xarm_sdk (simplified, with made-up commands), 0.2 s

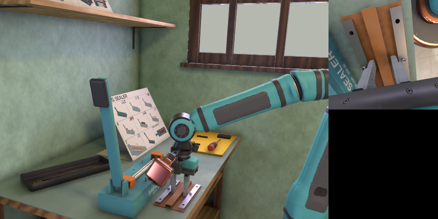R 368 208 819, 0 0 -100, -97 -26 0, 33. Camera -184 1004 1305, 61 -77 -21, -78 -63 3
arm.set_servo_cartesian([367.9, 208.4, 819.2, 179.9, -0.2, -75.2])
arm.set_gripper_position(256)

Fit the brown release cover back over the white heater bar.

arm.set_servo_cartesian([367.6, 208.5, 816.2, 180.0, 0.0, -75.1])
